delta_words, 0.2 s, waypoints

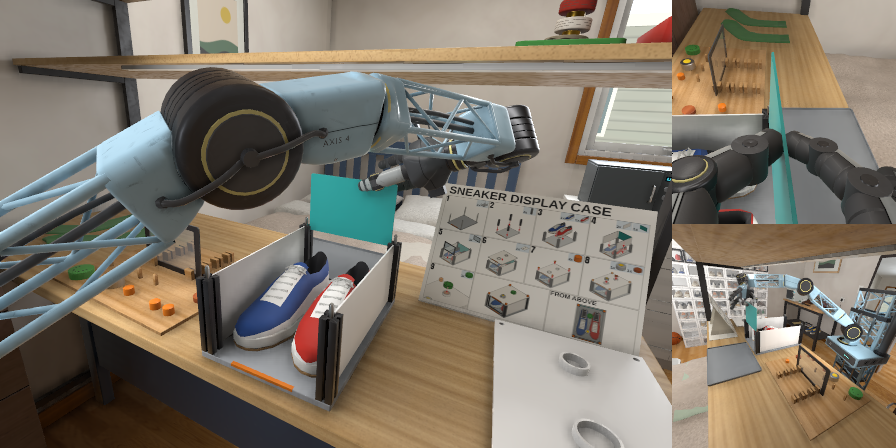R 82 143 728, -76 43 50, 53 -4 84, 0, tips 0 -11 174, 30 100 174, 0 8 177, -30 95 176. Base. Camera 421, 2 31 95, 100 -6 0

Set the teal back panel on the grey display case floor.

R down 18t500526485i500500500m500460473r500500500 B500500500
